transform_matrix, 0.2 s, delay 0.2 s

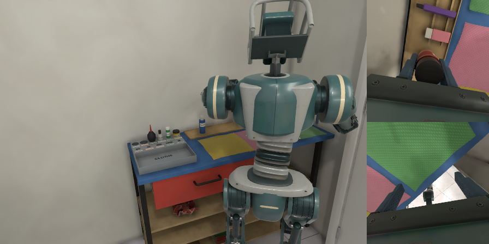R 530 -221 102, 0 0 -100, 0 -100 0, 110. L 655 157 94, 14 -22 -97, -83 -55 0, 45. Base. Camera -948 68 685, 89 27 -37, 27 -96 -6
right matrix: 1.000 0.000 0.000 0.530 0.000 -1.000 0.000 -0.221 0.000 0.000 -1.000 0.102; gripper: 0.110
left matrix: 0.534 -0.834 0.141 0.655 -0.804 -0.552 -0.218 0.157 0.260 0.003 -0.966 0.094; gripper: 0.045
base: 0.000 0.000 0.000

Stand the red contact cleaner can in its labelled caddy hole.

right matrix: 1.000 0.000 0.000 0.530 0.000 -1.000 0.000 -0.221 0.000 0.000 -1.000 0.103
left matrix: 0.534 -0.834 0.140 0.605 -0.805 -0.552 -0.218 0.167 0.259 0.003 -0.966 0.135; gripper: 0.040
